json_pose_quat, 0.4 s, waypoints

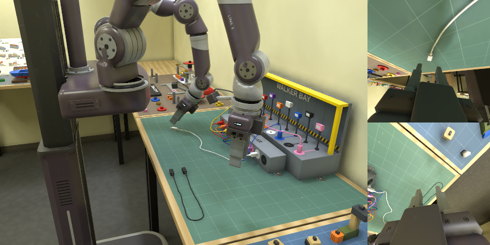R 302 -413 179, -5 5 -100, -69 -72 0, 36. L 301 179 56, -44 37 -82, -64 -77 0, 36. Base. Camera -3 -980 531, 26 89 -38, 96 -28 -1
{"right": {"position": [0.302, -0.413, 0.179], "rotation": [0.014, -0.928, 0.372, 0.033], "gripper": 0.036}, "left": {"position": [0.301, 0.179, 0.056], "rotation": [0.102, -0.895, 0.327, 0.285], "gripper": 0.036}, "base": [0.000, 0.000, 0.000]}

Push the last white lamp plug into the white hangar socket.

{"right": {"position": [0.302, -0.414, 0.179], "rotation": [0.014, -0.927, 0.372, 0.034]}, "left": {"position": [0.302, 0.178, 0.037], "rotation": [0.103, -0.895, 0.331, 0.279], "gripper": 0.026}}
